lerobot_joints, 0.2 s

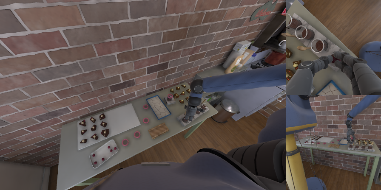R joints 95 69 -130 128 -70 -29 5, 473 -494 106, 4 -22 -97, -79 59 -17, 2, tips 0 -13 177, 15 10 177, -15 14 178. Torso joints 917. Base. Camera 131 -25 879, 64 -12 -76, -19 -98 0
{"j1.pos": 95.2, "j2.pos": 68.8, "j3.pos": -130.2, "j4.pos": 127.8, "j5.pos": -69.9, "j6.pos": -29.0, "j7.pos": 4.6, "grip.pos": 1, "thumb_x.pos": 0.0, "thumb_y.pos": -12.8, "thumb_z.pos": 176.6, "index_x.pos": 15.2, "index_y.pos": 9.8, "index_z.pos": 177.1, "middle_x.pos": -15.2, "middle_y.pos": 14.1, "middle_z.pos": 178.4, "t1.pos": 917.0, "forward.pos": 0.0, "left.pos": 0.0, "turn_left.pos": 0.0}

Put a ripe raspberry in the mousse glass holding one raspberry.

{"j1.pos": 95.2, "j2.pos": 68.8, "j3.pos": -130.2, "j4.pos": 127.8, "j5.pos": -69.9, "j6.pos": -29.0, "j7.pos": 4.6, "grip.pos": 4, "thumb_x.pos": 0.0, "thumb_y.pos": -14.8, "thumb_z.pos": 176.6, "index_x.pos": 15.2, "index_y.pos": 12.8, "index_z.pos": 177.1, "middle_x.pos": -15.2, "middle_y.pos": 16.1, "middle_z.pos": 178.4, "t1.pos": 917.0, "forward.pos": 0.0, "left.pos": 0.0, "turn_left.pos": 0.0}
